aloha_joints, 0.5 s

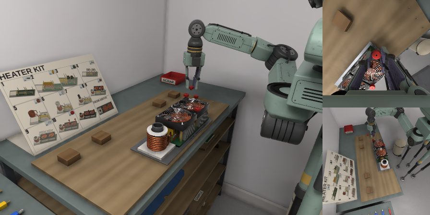R joints 80 108 -72 102 111 -104 -107, 642 -204 157, 0 -1 -100, -73 -69 0, 22. Torso joints 619. Base. Camera 183 724 514, 50 -75 -42, -82 -57 4
[1.401, 1.877, -1.251, 1.773, 1.938, -1.808, -1.861, 0.19, 0.619, 0.000, 0.000, 0.000]

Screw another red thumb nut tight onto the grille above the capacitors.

[1.253, 1.852, -1.162, 1.867, 1.971, -1.857, -2.366, 0.11, 0.618, 0.000, 0.000, 0.000]
